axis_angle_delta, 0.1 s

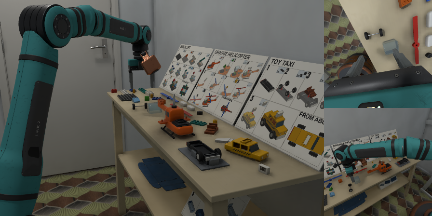R 629 512 923, 1 0 -100, 98 -17 1, 82. Camera 162 -875 1202, 36 90 -26, 92 -38 -2

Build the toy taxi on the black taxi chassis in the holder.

position: 0.1 4.3 -5.3; rotation: 0.60 0.36 -0.71 0.8
